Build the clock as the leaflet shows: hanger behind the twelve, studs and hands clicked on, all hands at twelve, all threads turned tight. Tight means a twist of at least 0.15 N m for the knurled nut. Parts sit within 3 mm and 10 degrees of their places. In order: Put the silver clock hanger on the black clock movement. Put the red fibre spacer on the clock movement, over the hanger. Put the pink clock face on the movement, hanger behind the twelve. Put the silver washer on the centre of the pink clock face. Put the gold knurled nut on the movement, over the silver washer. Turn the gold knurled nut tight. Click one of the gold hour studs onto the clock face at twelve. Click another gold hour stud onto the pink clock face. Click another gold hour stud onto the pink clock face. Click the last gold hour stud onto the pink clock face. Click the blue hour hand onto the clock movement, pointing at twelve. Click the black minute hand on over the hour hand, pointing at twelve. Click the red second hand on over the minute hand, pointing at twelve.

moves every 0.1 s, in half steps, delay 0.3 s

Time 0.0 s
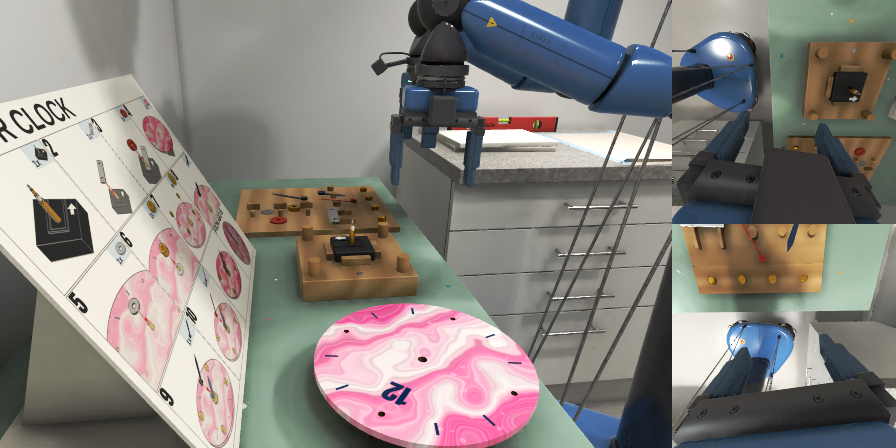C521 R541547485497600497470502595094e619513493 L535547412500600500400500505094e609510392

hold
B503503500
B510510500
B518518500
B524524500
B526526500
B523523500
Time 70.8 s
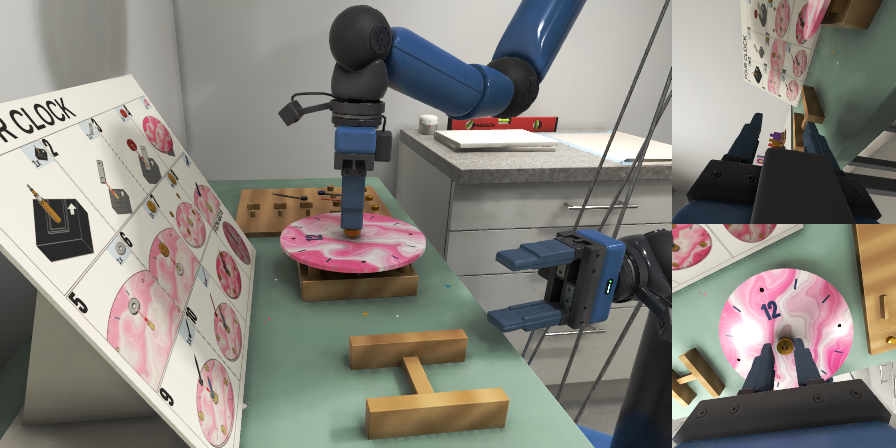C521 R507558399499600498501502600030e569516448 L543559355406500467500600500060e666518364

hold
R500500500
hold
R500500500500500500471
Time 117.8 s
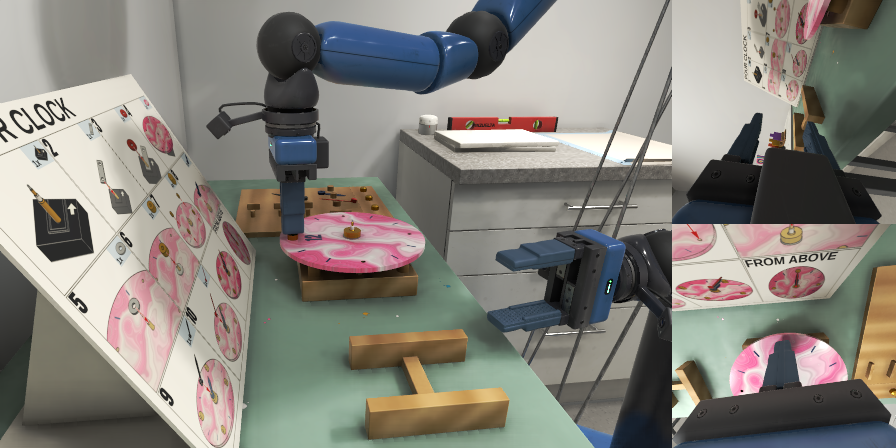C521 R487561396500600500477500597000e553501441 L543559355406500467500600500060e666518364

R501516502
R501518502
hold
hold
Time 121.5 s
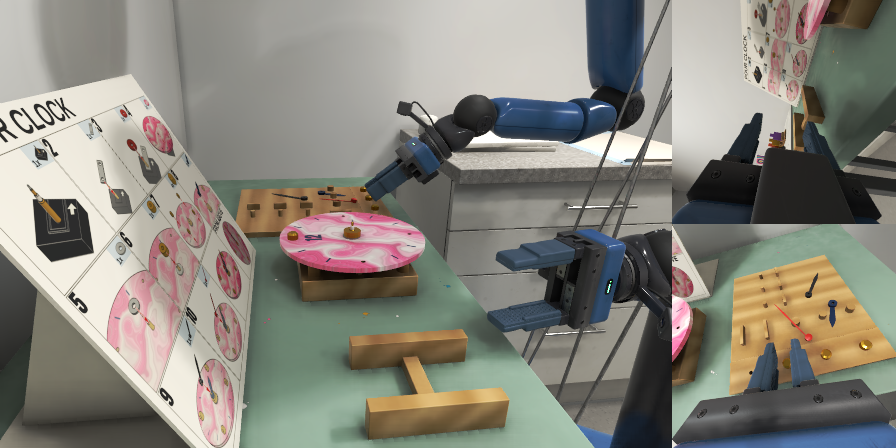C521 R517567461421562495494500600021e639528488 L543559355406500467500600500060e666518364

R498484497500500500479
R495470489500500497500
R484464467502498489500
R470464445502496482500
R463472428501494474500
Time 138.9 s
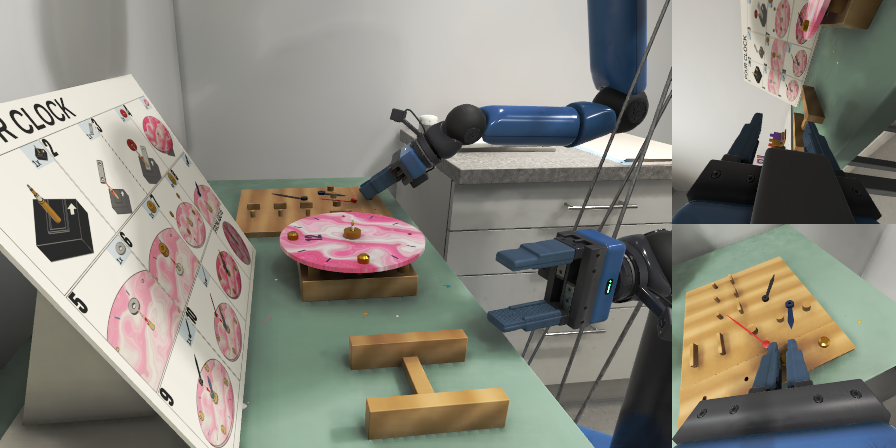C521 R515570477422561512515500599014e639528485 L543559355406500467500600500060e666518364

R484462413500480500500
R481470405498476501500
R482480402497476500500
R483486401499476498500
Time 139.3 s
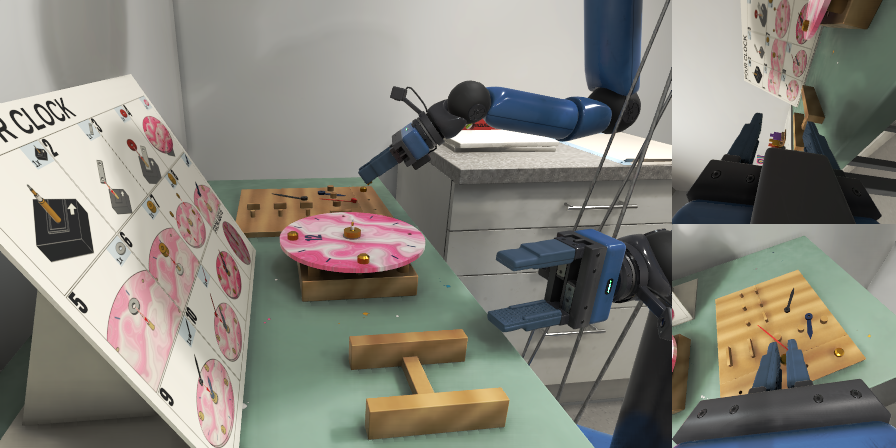C521 R514560467421562506508500600014e636529487 L543559355406500467500600500060e666518364

R483492401500476500500
R484496406500478500500
R485500414500482500500
R489506429500486500500
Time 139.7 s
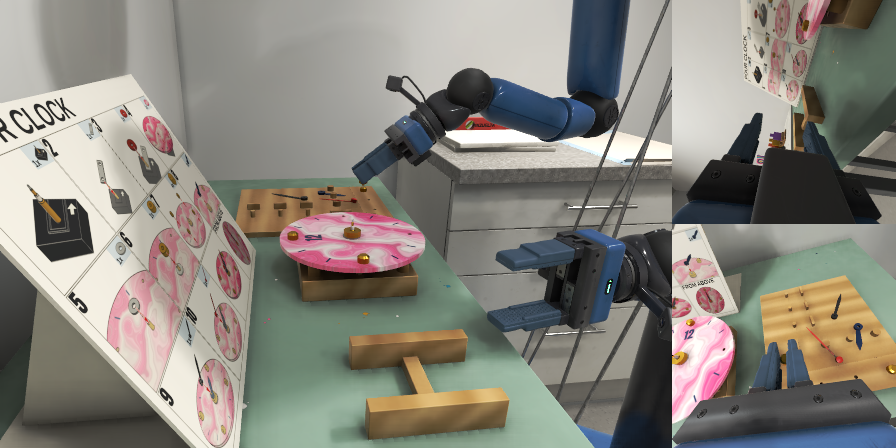C521 R510555445422562492490500599014e625531487 L543559355406500467500600500060e666518364

R492508444499490498500
R494510465497494500500
R497510482
R498506494
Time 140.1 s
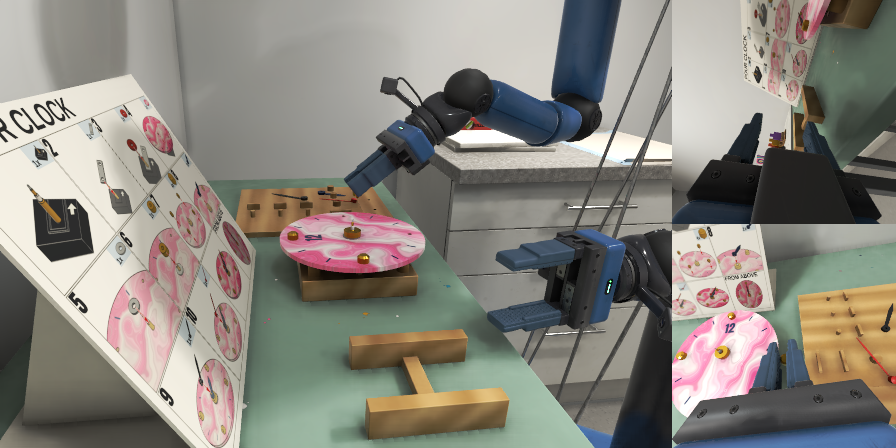C521 R507555426423562482476499597014e616533483 L543559355406500467500600500060e666518364

R499502498
hold
hold
hold
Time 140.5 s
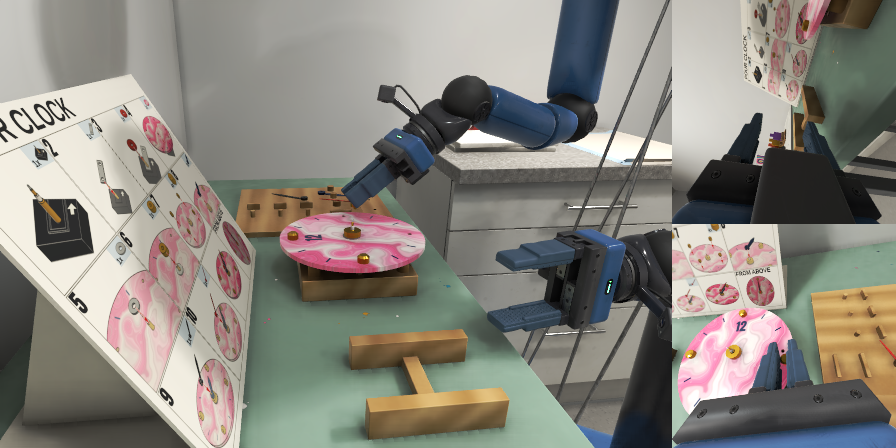C521 R506557421424562479474501597014e613533481 L543559355406500467500600500060e666518364

R491500494
R483502490
R480506490
R481508491
R489510495
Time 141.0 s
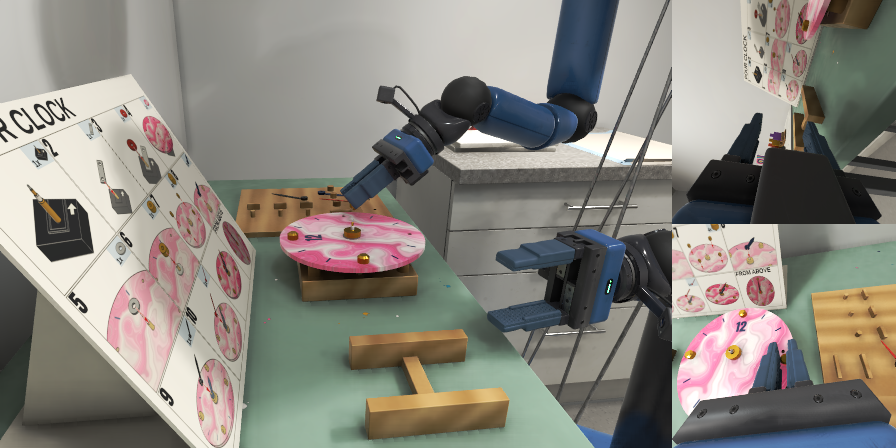C521 R505557421424561479474501596014e613533481 L543559355406500467500600500060e666518364

R496512498
R500508500
hold
hold
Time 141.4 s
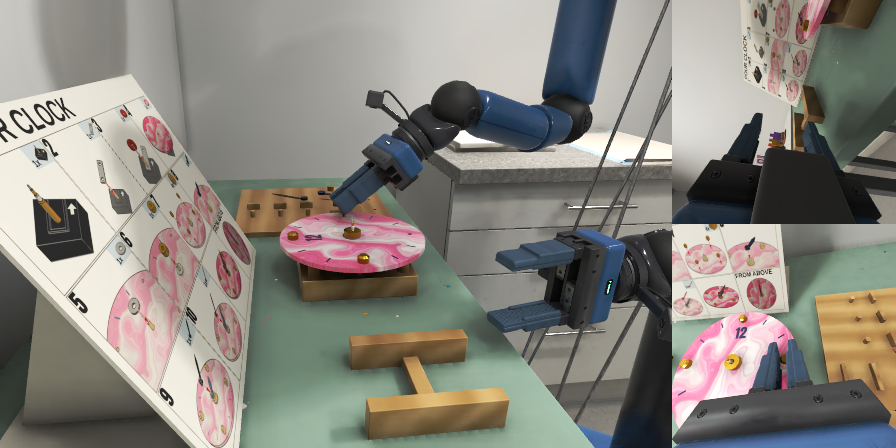C521 R501559419424562479474501597014e610533478 L543559355406500467500600500060e666518364

hold
R500504500
R500508500
R500512500
R500514500502500499500
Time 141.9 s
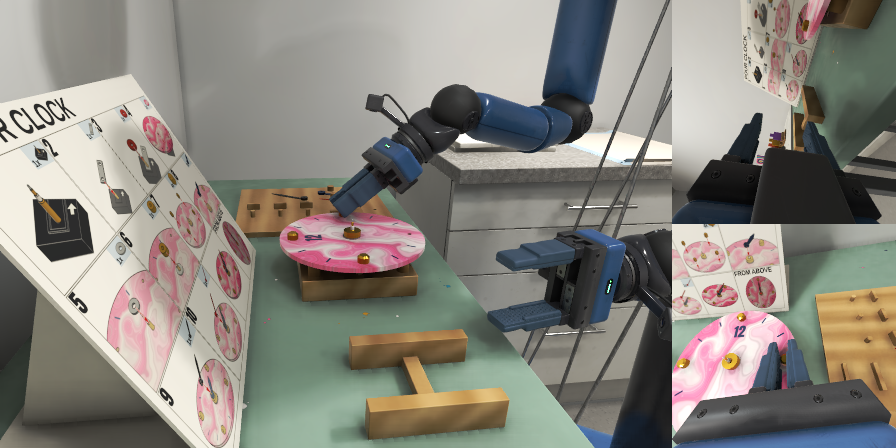C521 R501560419424561479474501597014e610533478 L543559355406500467500600500060e666518364

hold
hold
hold
R500508500
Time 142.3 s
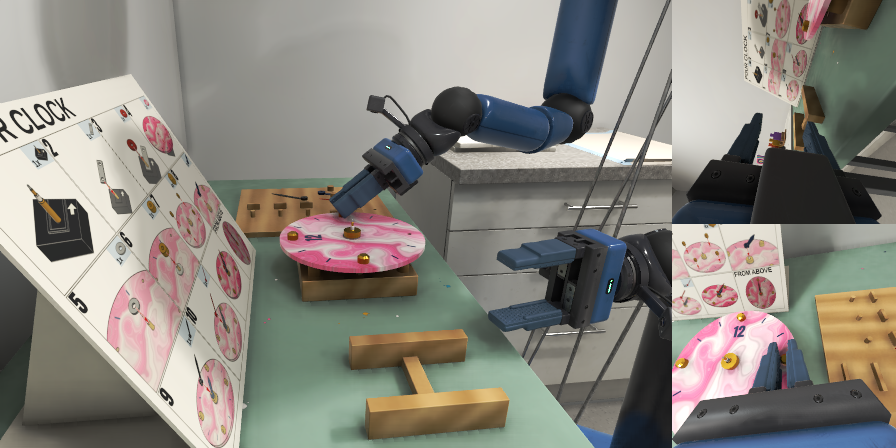C521 R501560419423561479474500597014e610533478 L543559355406500467500600500060e666518364

R500502500500500497510
R500502500500500497507
hold
hold
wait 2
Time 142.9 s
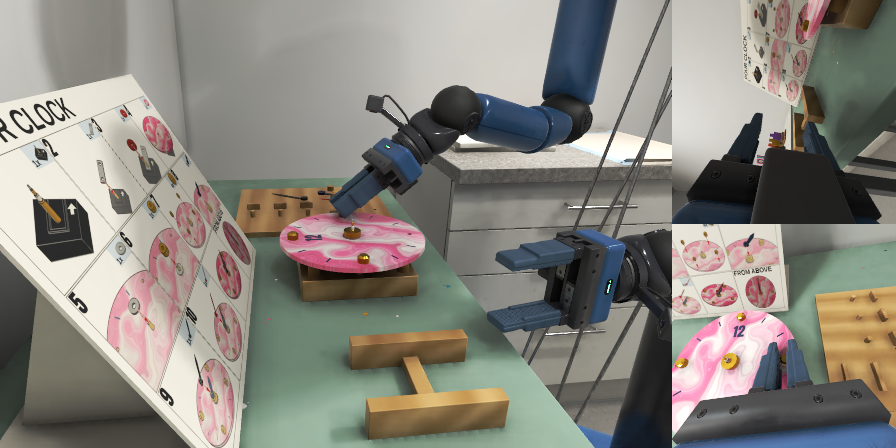C521 R501560419424561479474500597014e610533478 L543559355406500467500600500060e666518364

hold
R500500500
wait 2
R500486500
R501474504
R502474520500502500500
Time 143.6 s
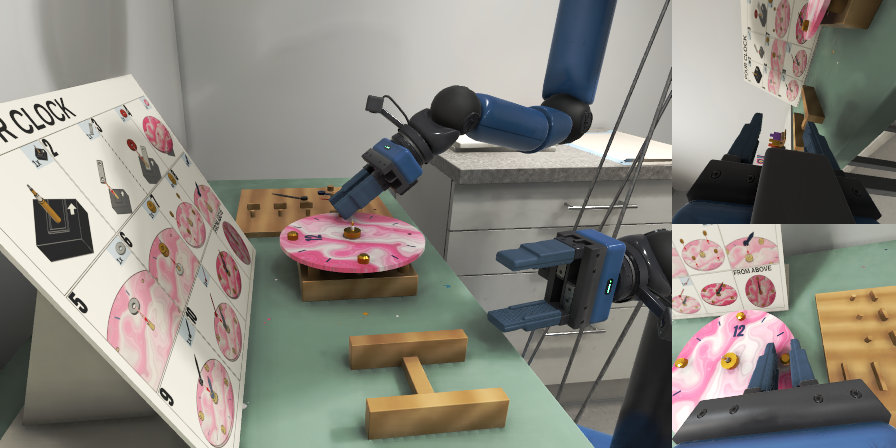C521 R501560419424562479474500597021e610533478 L543559355406500467500600500060e666518364

R508484541500506500500
R512490565500512500500
R515492586500518500500
R517496599500524500500
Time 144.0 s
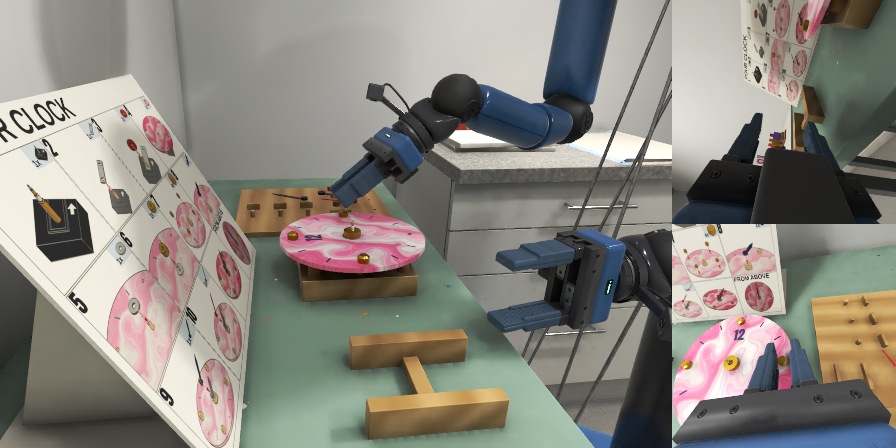C521 R502556422424562480475500597021e610533479 L543559355406500467500600500060e666518364

R517500603500528500500
R516504604501530502500
R516506604501532502500
R519506605500532500500
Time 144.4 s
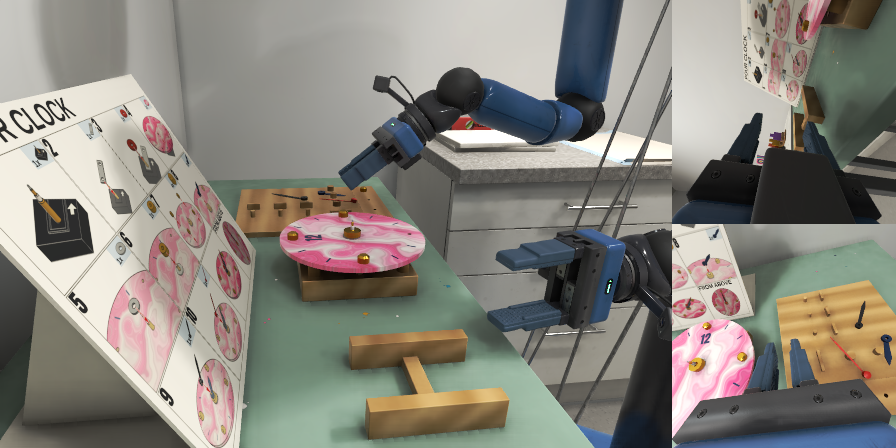C521 R505555441422562492490501599021e618532484 L543559355406500467500600500060e666518364

R519508605500532500500
R519512605503530500500
R518516600502526499500
R515518593500522500500
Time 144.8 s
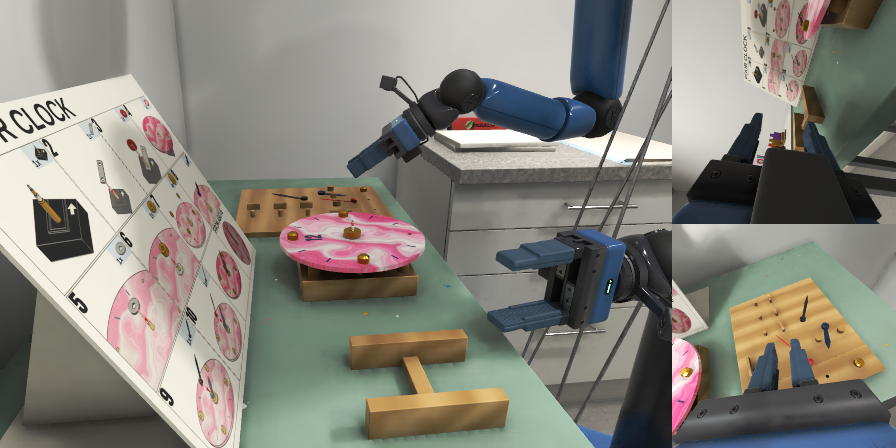C521 R509556465422562510513501599021e628531486 L543559355406500467500600500060e666518364

R514522578501518502500
R510528555501512502500
R506532533500506500500
R502528516
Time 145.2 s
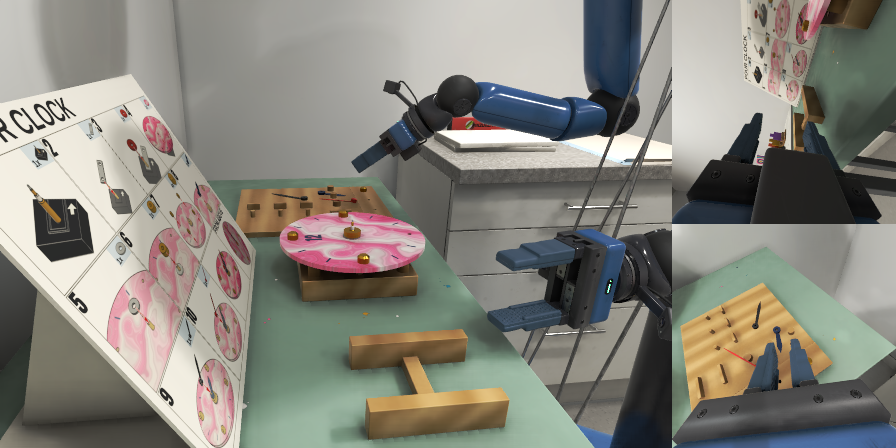C521 R512559484425562523530500596021e634530483 L543559355406500467500600500060e666518364

R501522504502502499500
R500512500
hold
hold
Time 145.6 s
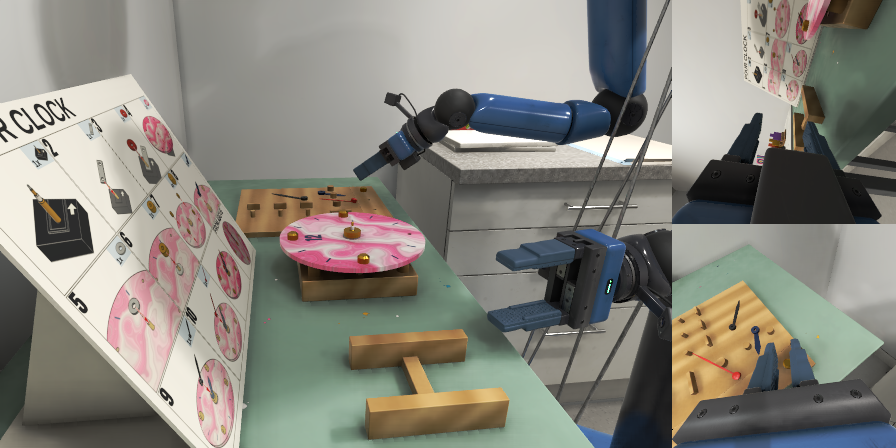C521 R513566492426562527535500594021e636529481 L543559355406500467500600500060e666518364

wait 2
R500510500
R500520500
R500522500
R500518500
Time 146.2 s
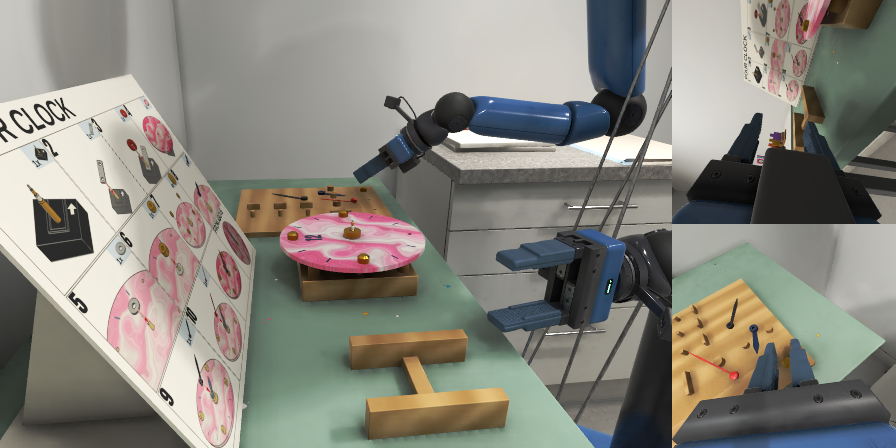C521 R513567492426562528536500593021e636529481 L543559355406500467500600500060e666518364

R500510500
hold
hold
R500498500500500500480
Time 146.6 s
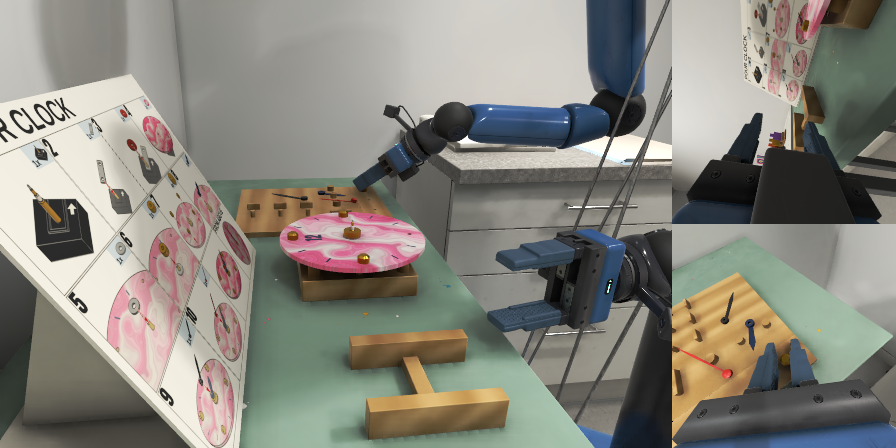C521 R513571492427562528536500593021e636529481 L543559355406500467500600500060e666518364

hold
R500500500
hold
hold
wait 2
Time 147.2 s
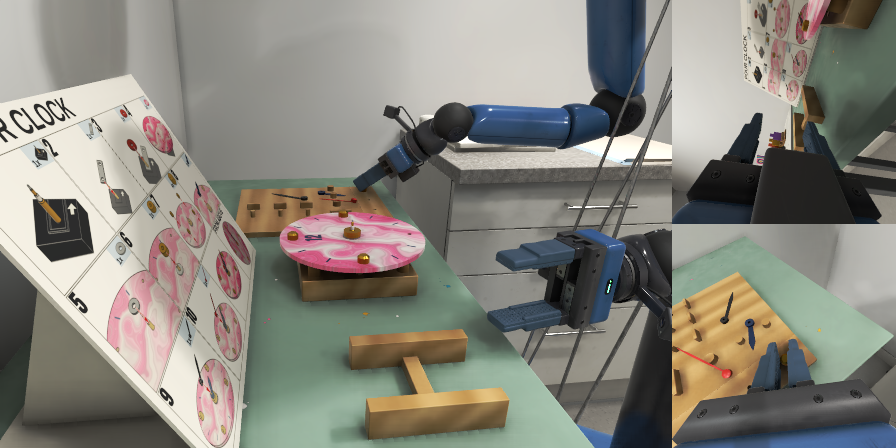C521 R513571492426562528536500593014e636529481 L543559355406500467500600500060e666518364

hold
R500482497
R502464489500498500500
R506454467500494500500
R509450440500488500500
R512456417500484500500
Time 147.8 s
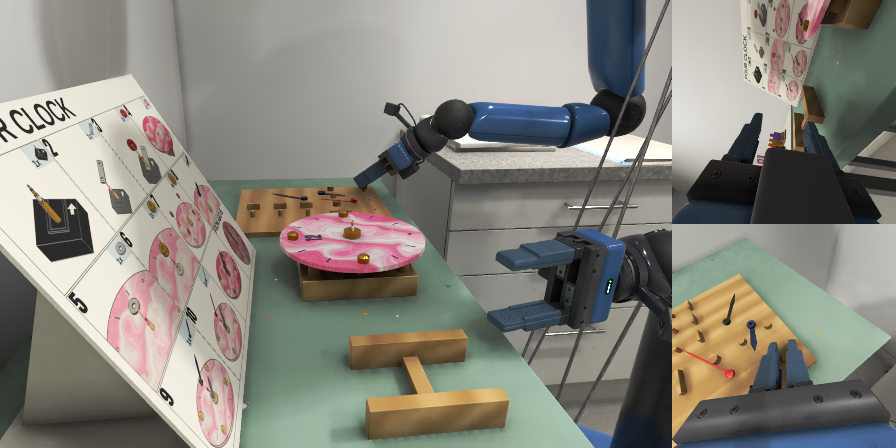C521 R513569492426562528535500594014e636529481 L543559355406500467500600500060e666518364

R516466402498480501500
R516474395498478501500
R516480392500476500500
R515486391500474500500
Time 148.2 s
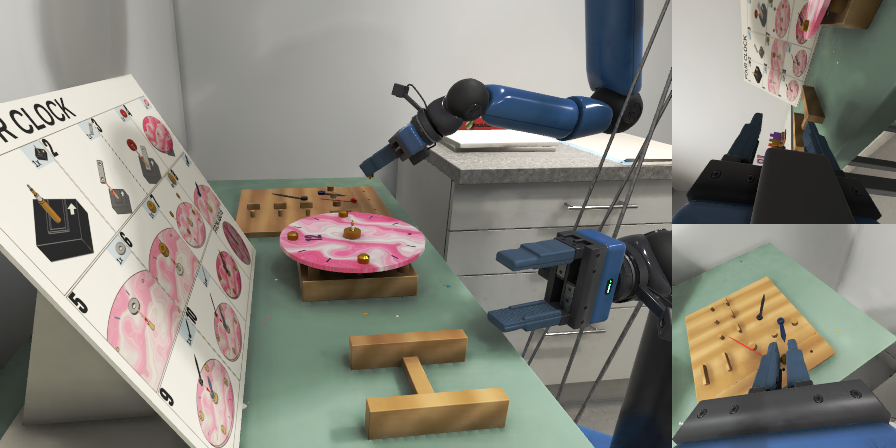C521 R516559477424562521526500596014e637529486 L543559355406500467500600500060e666518364

R517488390500472500500
R518490388499472498500
R518494388497472500500
R518496388498472501500
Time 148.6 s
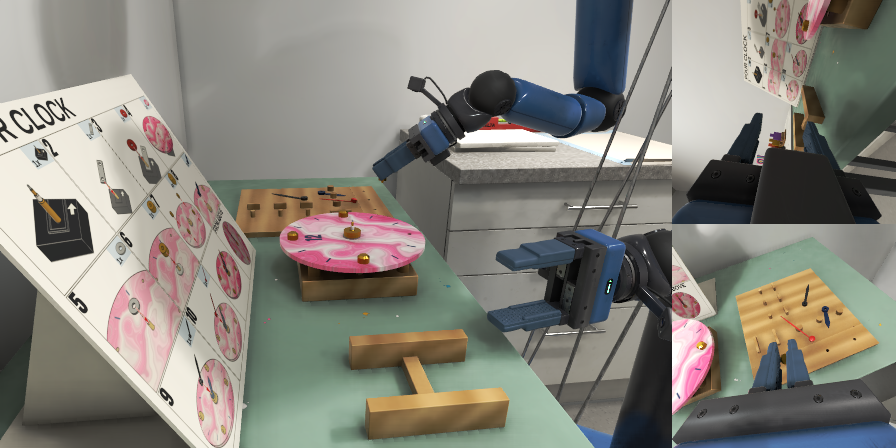C521 R520555454421561507508499600014e633529493 L543559355406500467500600500060e666518364

R517498390500474500500
R516502392499478498500
R517506400499482498500
R515506415500486500500
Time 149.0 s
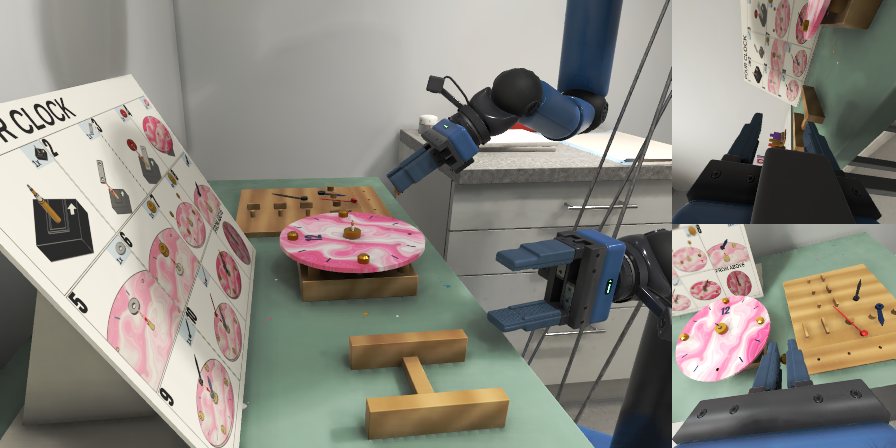C521 R525554429421561491488500599014e625531494 L543559355406500467500600500060e666518364

R511508433500490500500
R507510455500492500500
R504510475
R502506489
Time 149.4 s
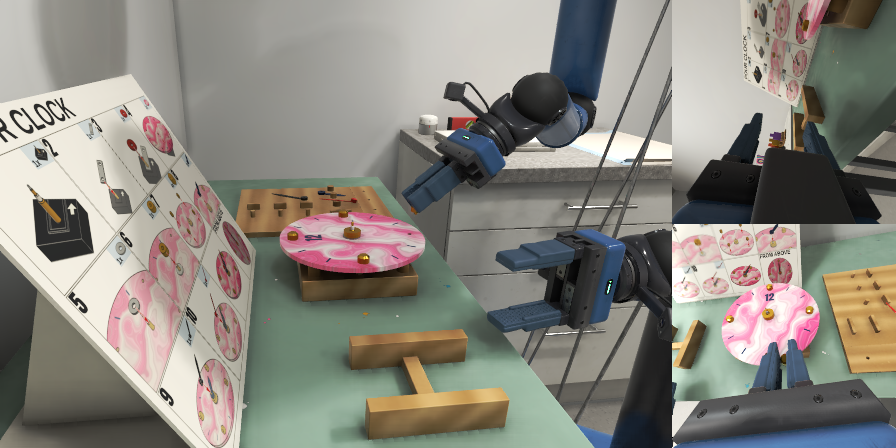C521 R528555409423561481476500597014e616532487 L543559355406500467500600500060e666518364

hold
hold
hold
hold
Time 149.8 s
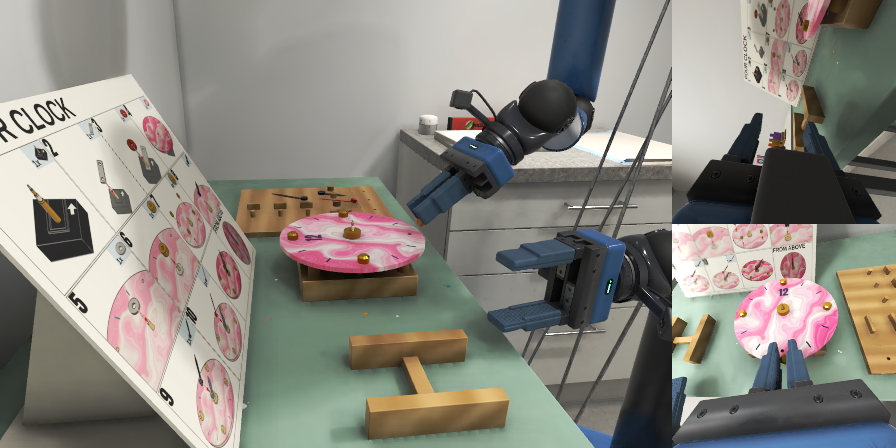C521 R529556404424561479473500596014e614533484 L543559355406500467500600500060e666518364

R491500494
R480502490
R479506488499500498500
R482508488
R491512494
R497512500
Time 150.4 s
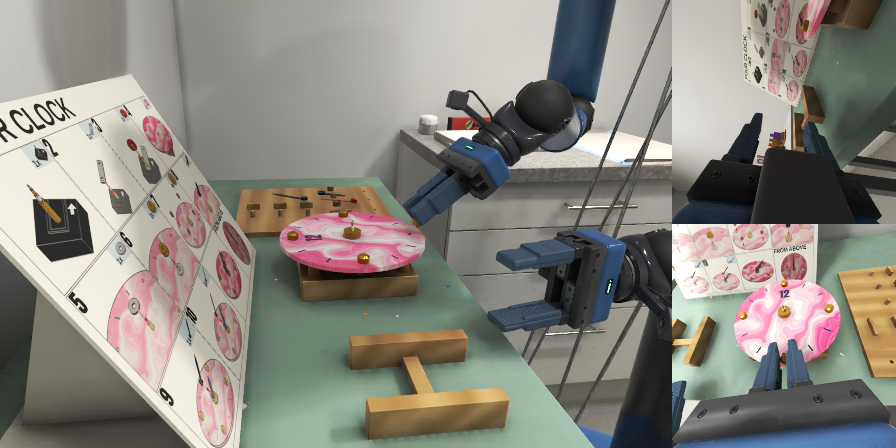C521 R527557403424561479474499596014e613533482 L543559355406500467500600500060e666518364

R501508502
hold
hold
hold
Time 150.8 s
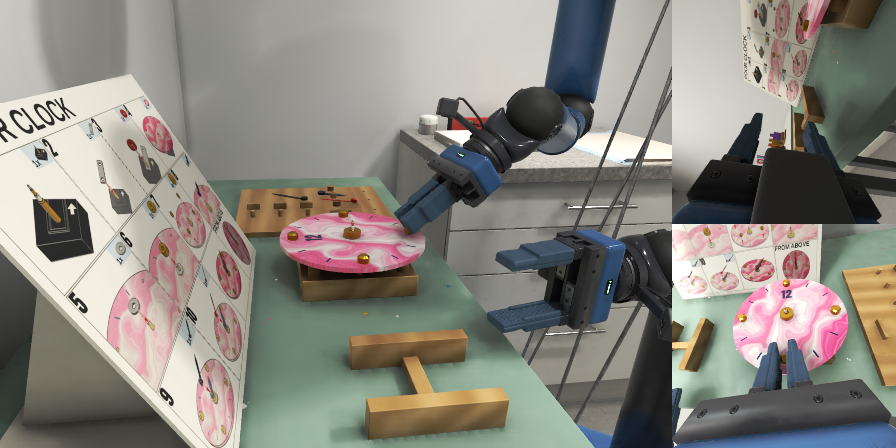C521 R524559401424562479473500596014e612533480 L543559355406500467500600500060e666518364

R500504500
R500508500
R500510500
R500514500
hold
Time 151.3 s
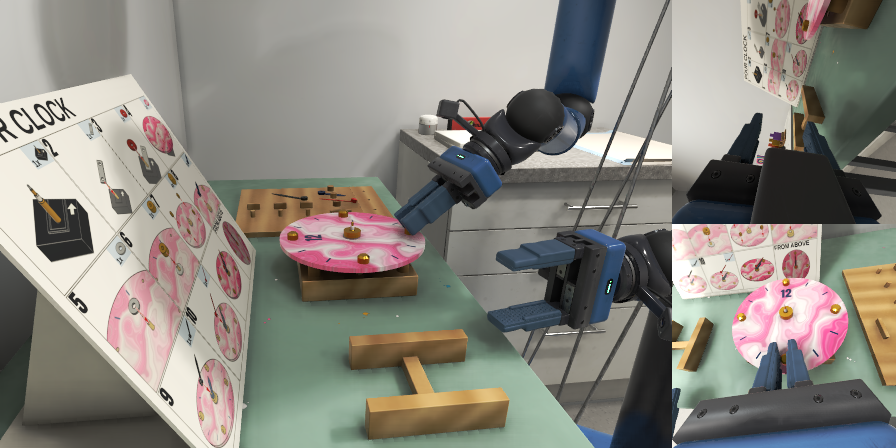C521 R525560401424561479473500596014e612533481 L543559355406500467500600500060e666518364

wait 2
R500508500
R500502500500500497510
R500502500500500497507
hold
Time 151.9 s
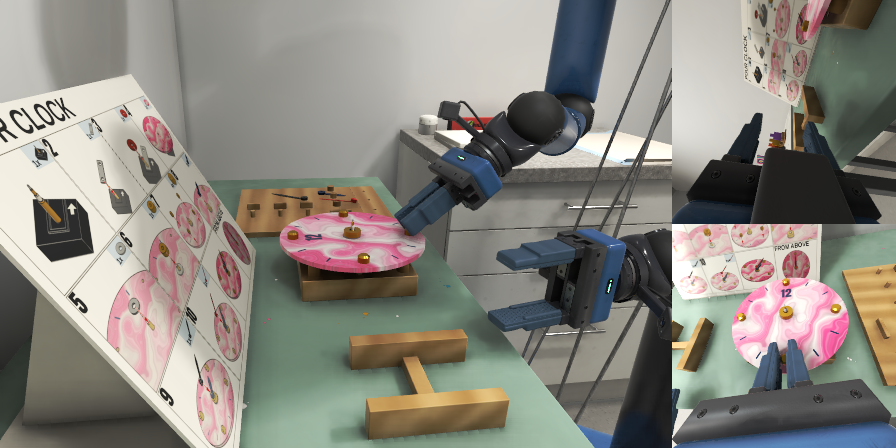C521 R525560401423561479473500596014e612533481 L543559355406500467500600500060e666518364

R500500500500500500500
R500498500
hold
hold
